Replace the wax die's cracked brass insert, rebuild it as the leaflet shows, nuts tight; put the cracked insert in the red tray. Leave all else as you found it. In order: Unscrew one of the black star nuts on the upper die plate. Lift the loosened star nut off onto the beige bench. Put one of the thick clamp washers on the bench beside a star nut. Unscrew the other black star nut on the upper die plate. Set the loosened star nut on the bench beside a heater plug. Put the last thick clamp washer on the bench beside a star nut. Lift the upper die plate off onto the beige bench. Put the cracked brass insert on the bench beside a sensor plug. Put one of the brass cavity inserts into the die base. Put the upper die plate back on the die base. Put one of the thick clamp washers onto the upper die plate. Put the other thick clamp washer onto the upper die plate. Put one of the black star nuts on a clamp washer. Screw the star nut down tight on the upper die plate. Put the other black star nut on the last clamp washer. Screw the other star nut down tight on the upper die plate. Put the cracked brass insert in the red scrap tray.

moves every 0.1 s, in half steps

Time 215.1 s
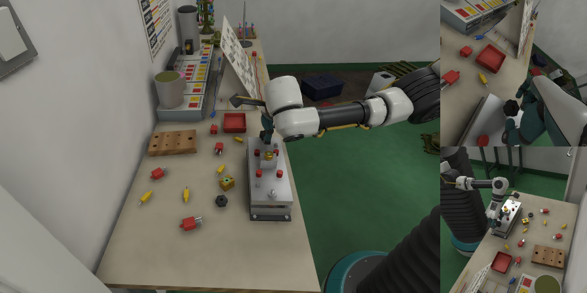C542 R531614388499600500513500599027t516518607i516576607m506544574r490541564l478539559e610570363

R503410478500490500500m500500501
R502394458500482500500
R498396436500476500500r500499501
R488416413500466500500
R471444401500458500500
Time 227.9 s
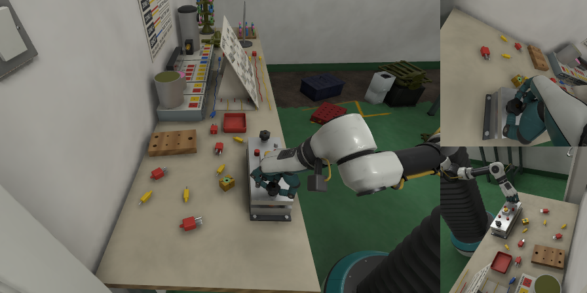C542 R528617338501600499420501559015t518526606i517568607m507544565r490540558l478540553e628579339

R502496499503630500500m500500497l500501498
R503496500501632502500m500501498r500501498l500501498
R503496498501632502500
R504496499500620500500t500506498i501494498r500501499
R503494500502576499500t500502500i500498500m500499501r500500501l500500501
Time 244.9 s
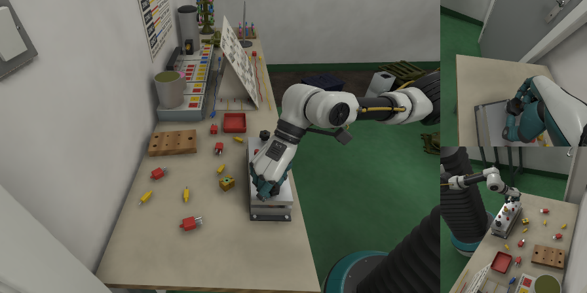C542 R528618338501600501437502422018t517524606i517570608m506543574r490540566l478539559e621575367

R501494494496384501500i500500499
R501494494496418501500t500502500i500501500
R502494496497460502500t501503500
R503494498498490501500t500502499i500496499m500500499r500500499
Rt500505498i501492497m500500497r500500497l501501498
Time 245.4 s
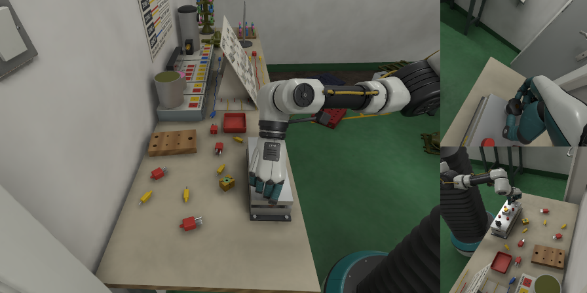C542 R528618337500600500479500402017t517525607i517570608m506543574r490540566l478539559e609569368

Rt500507498i501490497
Ri501492497m500500497r500500497l501501497
Rt501508498i501492498m500500497r500500497
Rt501508497m500500497r500500497l500500498
Rm500500497r500500497l500500498
Ri501492497m500500497r500500497l500500498
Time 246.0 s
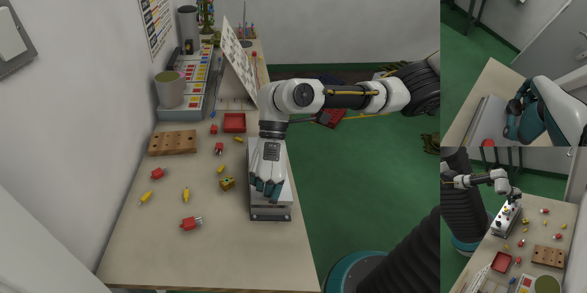C542 R528618337500600500479500402015t517525606i517567608m506543568r490540560l479540555e608568368

hold
Rm500500497r500501497l500501498
hold
R502496499500520500500m500500497l500501498
R502496499502562499500
R503496500503600500500t501508497m500501498r499501499
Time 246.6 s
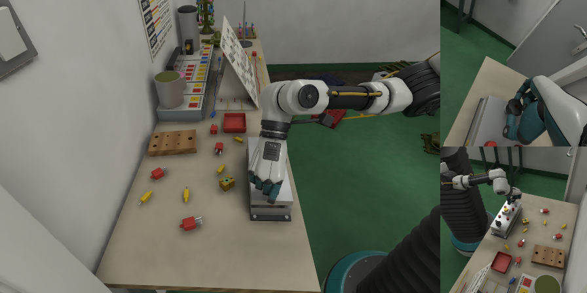C542 R527618337501600500464500407015t517525606i517567608m506543564r490541557l478541552e612570369

R504496499501616502500
R503496500500618503500t501509497i502491496m500502499
R502496499501616502500r500502499
R502496499501618502500
R503496498503618500500l500500499
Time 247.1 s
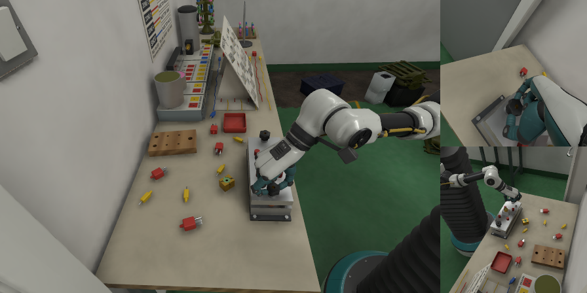C542 R528618338501600499403500476016t517525607i518567608m506545562r490543556l478541551e629579357

R503496498503620500500
R503496498503622500500
R503496498503626500500
R503496498503628500500
R502496496502630499500
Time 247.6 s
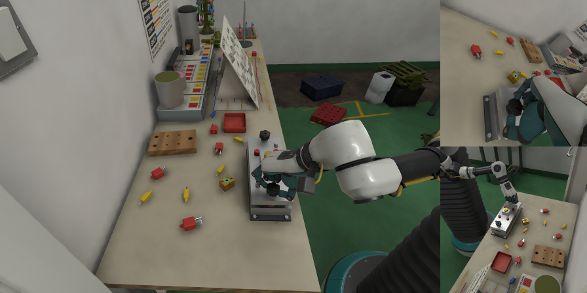C542 R528618338500600499429501571016t517525607i518567607m506545562r490543556l478541551e625577334

R502496496502632499500
R502496496502634499500
R502494496503614498500t501506498i500495498
Rt500501500i500499500
R502494499500504497500t500498500i500501500
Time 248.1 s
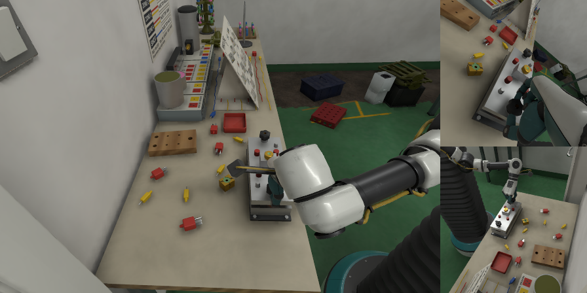C542 R528618337499600500515500599016t517525607i517568608m506545562r490543556l478541551e604565326

R503496500499440498500t500495501i500503500
R504496502499398498500t500493500i500505500m500499502r500499501l500499501
R504498502502376499500i499506500m500498506r500499502
R501496502503370500500t500498499i499504500m500498507r500498506l500499504
R500498500501368502500i499501500m500499507r500499504l501499504
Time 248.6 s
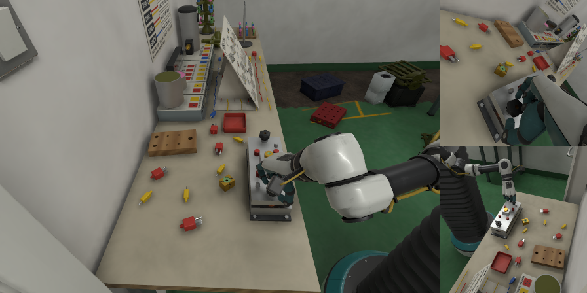C542 R528618338501600500442501582026t517518607i517575608m506543567r490542558l478540552e622576332

R500496500500372500500m500500506r500498507l501499506
R500496500498376501500r500499505
R499498498498378501500m500500503l501499504
R500498497498380501500r500500502l500500502
R499498496500382500500t500502500i500497500
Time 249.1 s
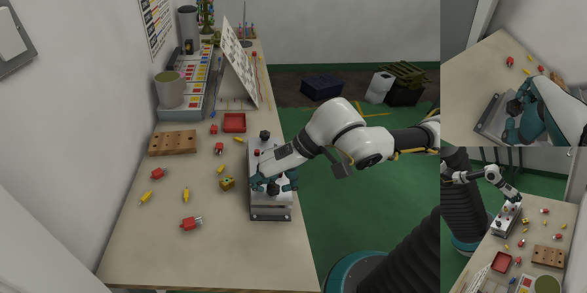C542 R528618338500600500400501492025t517519606i516574608m506543574r490540565l479539559e630580352

R500496497500382500500t500505500i501495500
R499496496497384500500t500504500i501495500
R500496497497382500500t500503500i501495500
R499496496497380500500i500496500
R500496497497404500500t501503500i500499500
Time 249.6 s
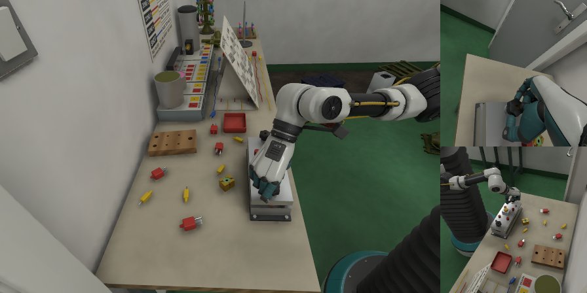C542 R528618338499600501451501413017t517523606i517569608m506543574r490540566l478539559e616572368

R502496499498486497500
R503496500499566498500t500501499i501497498
R504496499500610500500t499504498i501493497m500500497r500500498l501500498
R506496498498616501500t500508497i502490496r500500497
R504496499500618500500m500500497l501501497
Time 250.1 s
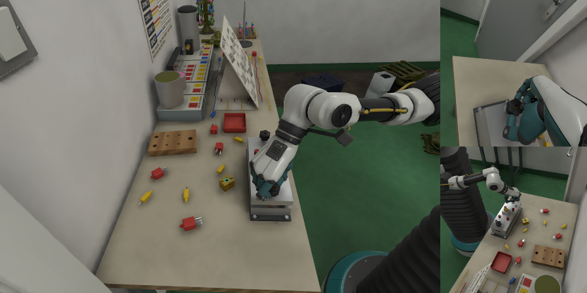C542 R528618338501600500421501439015t516525606i517568607m506543572r490540564l479539558e624576365

R503496500500616500500t501508498i501489496m500500497r500500497
R502496499501618502500i501489496m500500497r500500497l501500498
R503496498501620502500m500500497l500500498
R503496498503624500500m500500497r500500497l500500498
R503498498503624500500
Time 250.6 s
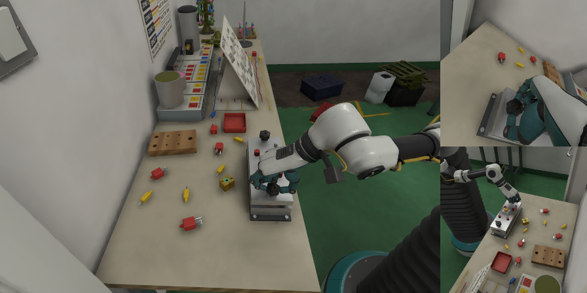C542 R528618338501600499405501531015t517525606i517567608m506543568r490540560l479540555e630580343

R503498498503628500500t501508497m500500497r500501497l500501498
R503498498503630500500
R502498496502634499500
R502496496502636499500m500501498r499501498l500501498
R502496496502624499500t501506498i501493497m500501499r500501499l500500499
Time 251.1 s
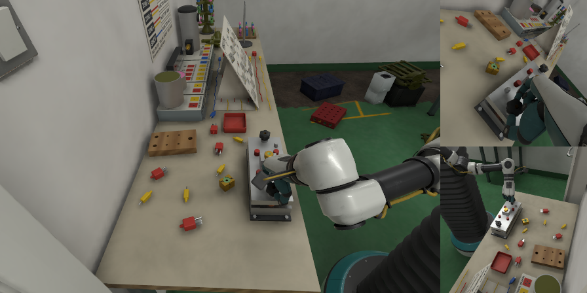C542 R529618338499600499484501599015t516526606i517567608m506544564r490541557l478541552e612571328

R503494498503574498500t500502500i500498500m500500501r500500501
R502494499502518499500t500498500i500501500m500499501r500499501l500499501
R502496499500452497500t500496501i500503500
R503498500499406498500t500494499i499505499m500500501r500500501l500500501
R503498500500378500500t500493500i499507499m500500505r500500503l501499502
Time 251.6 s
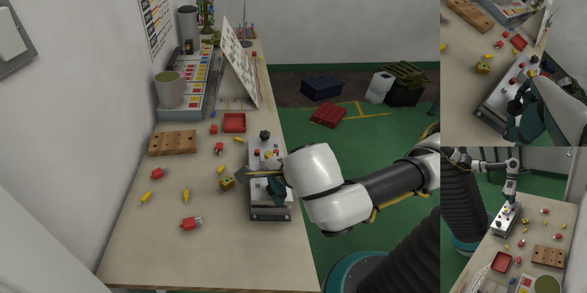C542 R528618337500600499486501599020t516522607i517571608m506543565r490541558l478541552e611570327

R503496500501370502500t500497500i499505500m500500506l501498503
R501496502501370502500i500502500m500500506l501499505
R500496500500372500500t500501500m500500505r500500502
R498496501500374500500i500499500r500500502
R499496498498378501500r500500502l500500502
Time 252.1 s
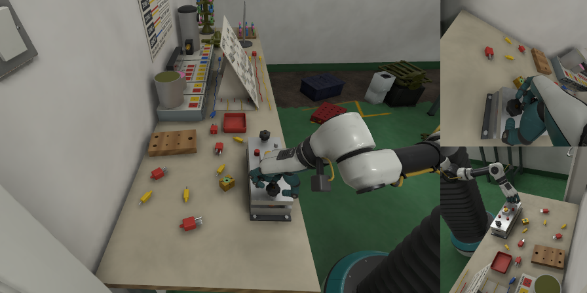C542 R528618338501600500406501535025t516519607i516575608m506543573r490541562l479539558e629579342

R499498498498380501500r500500502l500500502
R499498496498382501500r500500502
R499498496498382501500r500500502
R499496496497384500500r500500502
R499496496499382498500t501505500i501495500
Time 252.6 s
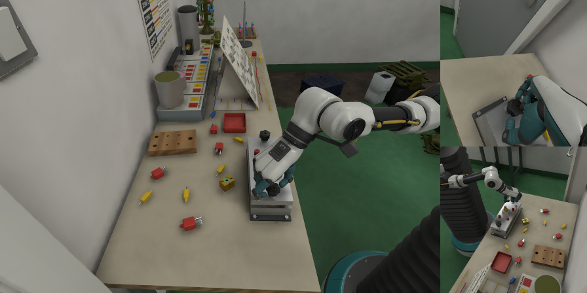C542 R528618338500600501419501441025t516519607i516574608m506543574r490540565l479539560e625577364

R499496496498382497500
R499496496498380497500i501495500
R500494497498378497500i500495500
R502494496496382498500i499500500
R503492495496414498500t499500499i500497499
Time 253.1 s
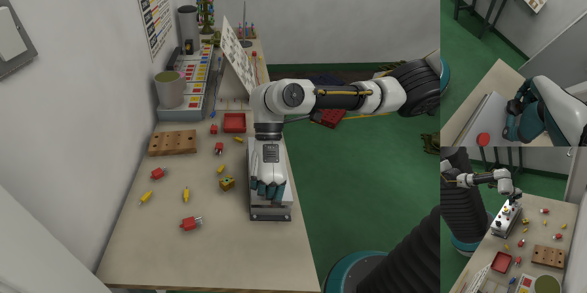C542 R527618337499600501505501400017t517524607i517569608m506543574r490540566l479539560e602565363

Rt500504498i501494497m500500498r500500497l500500498
R504494499500490500500t500508497i502491496m500500497l501500497
Rm500500497
Rt501509497i502490497m500500497r500500497l501501497
R502494499502502499500t501513496i502487495m500500497
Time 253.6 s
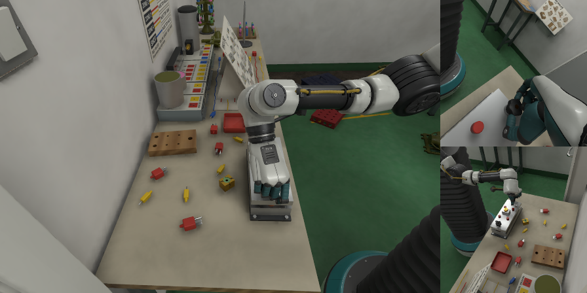C542 R527618337500600500523500403016t517525606i518567607m506543570r490540562l479540556e597562360

R502494499502510499500t502518493i503482491m500500497r500500497l500500498
R503494500500526500500t501519493i503482491m500500497r500500497l500500498
R503496500500550500500t502520492i504481491m500500497l500500498
R503494500500570500500m500500497r500501497l500501498
R503496500500582500500m500500497l500501498
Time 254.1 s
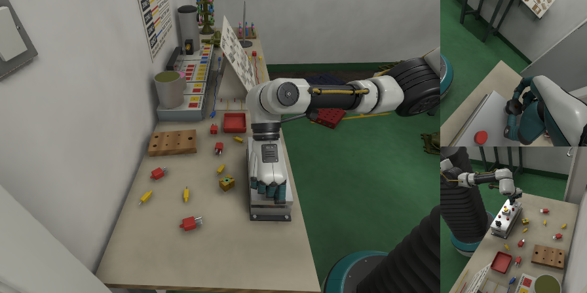C542 R527618337500600500494500400014t515526606i524566608m506543566r491541558l479540553e604566365

R506496501500584500500
R506496501500584503500t507519492i496482490m500501498r499501499
R504496499501584502500
R506496498501584502500
R508496497500584500500t510518491i493482489m500501500r500502499l500501499
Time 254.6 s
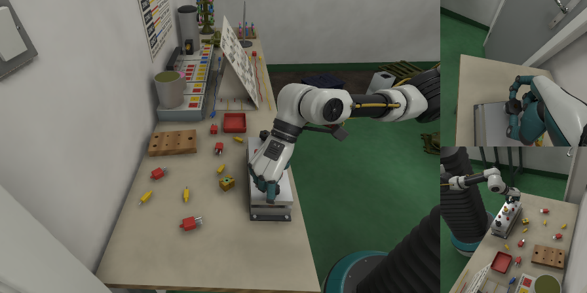C542 R527618338501600500431501428012t512528606i529564608m506544563r490542557l478541552e621574367

R508496497501584502500
R505496496501582502500
R503496498501582502500t508518491i501481490
R502496499501584502500
R502496499501586502500
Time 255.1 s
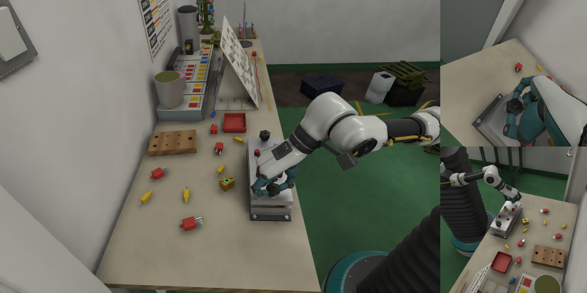C542 R528618338500600500401500488014t517527607i524566608m506545563r490543556l478542551e630580354

R502496496501578502500i498480488
R501496494503558500500
R500496497502542499500
R502496499502532499500t508519491i504482491
R500496497500530500500
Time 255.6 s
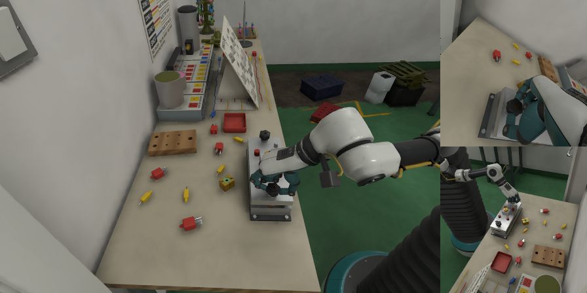C542 R528618338500600500406500533014t518526607i517566608m506545563r490543556l478542551e630580343

R502494496500530500500
R502494496500530500500
R501496494502530499500
R502496499500500500500
hold
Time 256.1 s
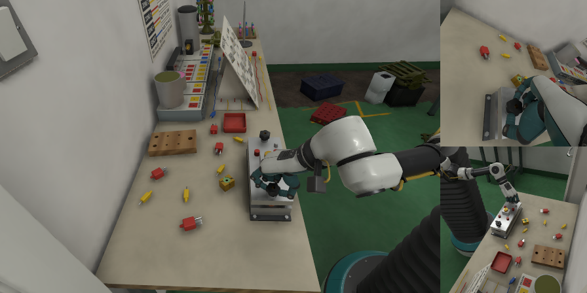C542 R528618338500600500413500550014t518526606i519567608m506545563r490543556l478542551e629579339

hold
R500496497500500500500
hold
Rt504517493
Rt502508498i500492497
Rt500499500i500500501
Rt500497500i500502500
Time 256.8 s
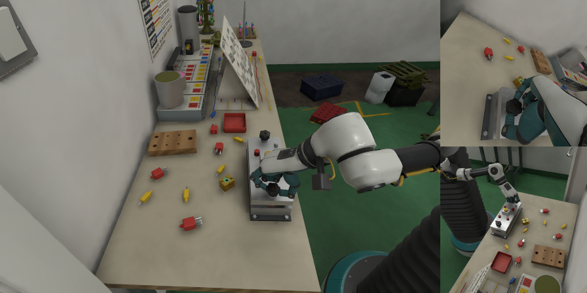C542 R528618338499600499411500545016t519525607i519568609m506545563r490543556l478542551e629579340

Rt500495501i500504500
Rt498491501i499509499m500499504r500499502l500499501
Rt497492500i498510499m500498507r500498506l501498505
Rt498497499i498506499m500498508r500498504l500498504
Rt499500499i498501500m500500506r500498506l501498506
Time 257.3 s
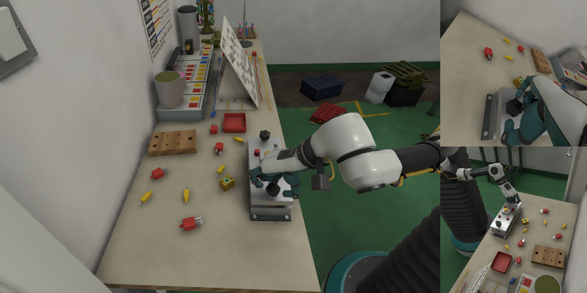C542 R528618338500600499411500545029t517516607i517578607m506543570r490541560l478540555e629579340

Rm500501504r500499505
Rm500501503r500499505l501499504
R502492499m500500502r500500502
R502484499t499501500r500500501
R502478499502500499500
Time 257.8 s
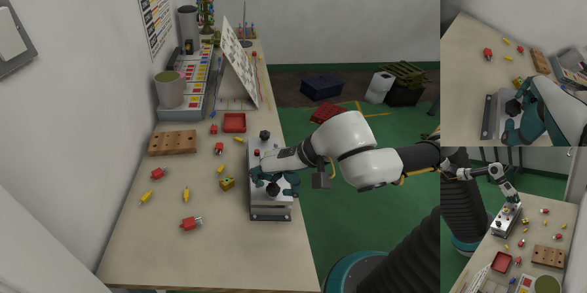C542 R528616338499600499411500545028t516517607i516577608m506544574r490540565l479539559e629579340

R503476498
R503482498
hold
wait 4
R500498500
hold
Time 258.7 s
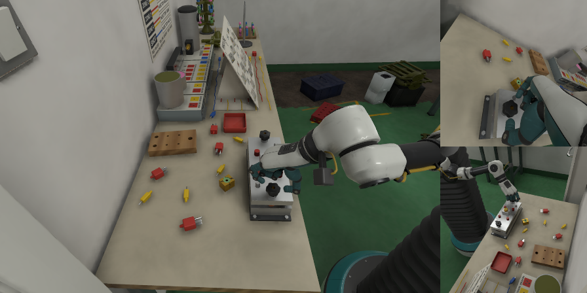C542 R528614338500600500411500545027t516518607i516577608m506544574r490540566l479539559e629579339

hold
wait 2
Rt501497505i500504507m500500507
Rt503489514i502514516m499504526
Rt500479516i505524515m499535546
Rt498475511i506522509m500559543
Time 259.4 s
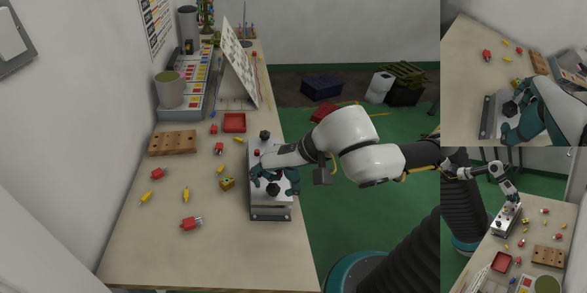C542 R528614338500600500411500545048t518507620i518592623m505549601r490540566l479539559e628579340

Rt499481503i506511502m501549525
Rt499490499i503505500m502543510
hold
hold
hold
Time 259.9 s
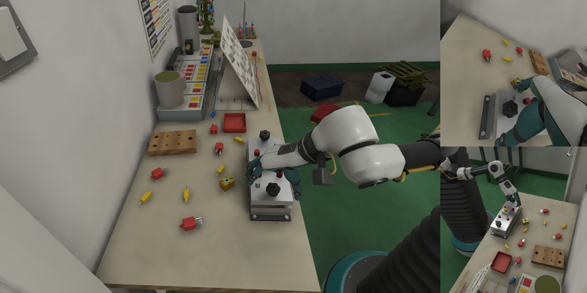C542 R528614338500600500411500545096t516488623i523606624m507606625r490540566l479539559e628579340

R502488499501494502500t499506501i500497501m500496500
R498478501501488502500t499518502i500488501m500487500
R489466509501476502500
R480458516500468500500t500514500i501489499m500488500
R466456524500460500500t500511500i501490500m500488501
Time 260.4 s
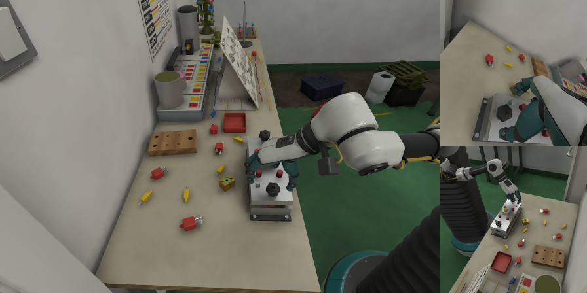C542 R526609340500600500405499533073t515505625i523593625m507593625r490540566l479539559e627579344

R458462531500458500500t500507500i500488500m500488500
R452474536500456503500t500505500i500498500m500496500
R451484538500456503500t501512499i499497500m500499499r500500499l500501499
R451496538500456503500t500503500i500495500m500496500r500500501l500501500
R451504538500456503500t501509499i500492500m500493499r500500499l500500499
